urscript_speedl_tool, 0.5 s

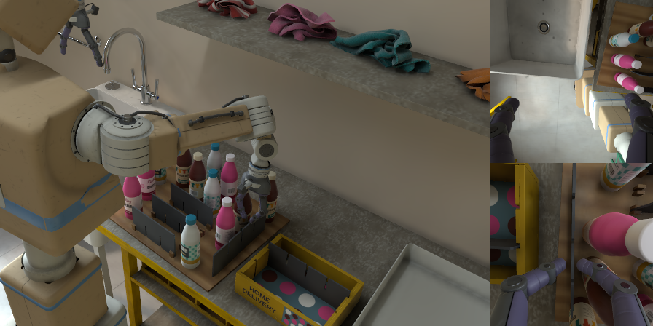R 77 916 1019, -11 98 -14, -79 0 61, 13, tips 0 -15 146, 0 14 147. L -462 598 1356, 0 100 0, 87 0 -49, 126, tips 0 75 146, 0 -74 147. Base. Camera 1051, 4 58 81, 100 -7 0

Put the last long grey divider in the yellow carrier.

speedl(in_tool([-0.002, 0.004, 0.005, 0.01, 0.00, -0.04]), a=5) # right
rq_move(230) # right
set_thumb([0.000, 0.000, 0.000]) # right
set_index([0.000, 0.000, 0.000]) # right
speedl(in_tool([-0.001, 0.001, 0.000, 0.00, 0.00, 0.00]), a=5) # left
rq_move(0) # left
set_thumb([0.000, 0.000, 0.000]) # left
set_index([0.000, 0.000, 0.000]) # left
set_base([0.000, 0.000, 0.000])
